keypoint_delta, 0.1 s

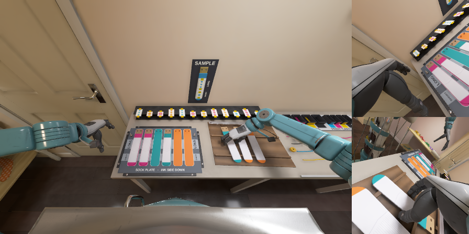R 310 601 315, 0 100 0, -100 0 -8, 52, tips 15 13 124, 21 80 125, 4 80 126. L -311 464 269, 0 100 0, 0 0 -100, 96, tips 15 12 123, 21 -106 124, 4 -106 125. Base. Head 0 50. Camera 627, 0 77 64, 100 0 0

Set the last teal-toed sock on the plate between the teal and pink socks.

R500500500482500499518499502t500508500i500493500m500494500 E500500
